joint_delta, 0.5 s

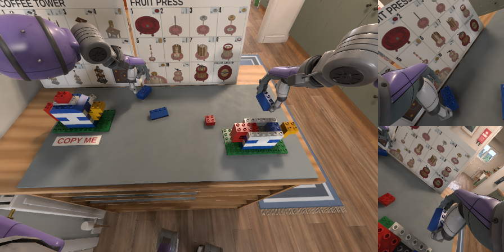R joints 123 52 -101 114 63 -55 50, 536 -128 113, 1 0 -100, 92 38 1, 58, tips 15 11 124, 24 85 126, 6 84 125, -10 42 57. L joints 117 69 -104 101 67 -44 34, 556 320 60, 0 1 -100, -99 15 0, 49, tips 15 -3 124, 15 -91 125, 6 -44 75, -10 -40 66. Torso joints 424. Base. Head 15 55. Camera 158 19 435, 55 15 -82, 26 -96 0

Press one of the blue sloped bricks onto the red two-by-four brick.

R524508522719438343738485t501519498i499491500m500490499r500500500 L495497497497497504503500t500500500i500500500m500500500r500500500 T503 B500500500
